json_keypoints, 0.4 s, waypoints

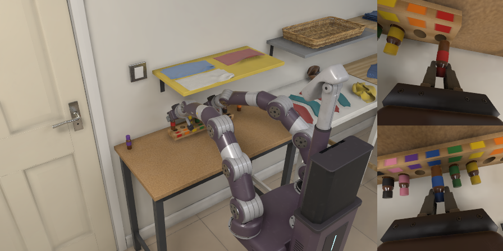R 674 -58 108, 76 0 -64, 0 100 0, 22. L 705 135 106, 76 0 -65, 0 100 1, 22. Base. Camera -606 872 1027, 71 -45 -54, -55 -84 -2
{"right": {"points": [582.1, -58.7, 185.3, 673.9, -79.5, 108.0, 673.8, -37.2, 108.1]}, "left": {"points": [613.2, 134.6, 183.4, 704.8, 156.1, 106.0, 704.8, 113.7, 105.8]}, "base": [0.0, 0.0, 0.000]}

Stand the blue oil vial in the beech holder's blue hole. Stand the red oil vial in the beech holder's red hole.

{"right": {"points": [604.0, -59.8, 179.5, 696.3, -77.8, 102.5, 696.0, -39.1, 102.8]}, "left": {"points": [613.1, 124.2, 178.6, 704.7, 144.0, 101.1, 704.6, 104.9, 100.9]}, "base": [0.0, -0.1, 0.000]}
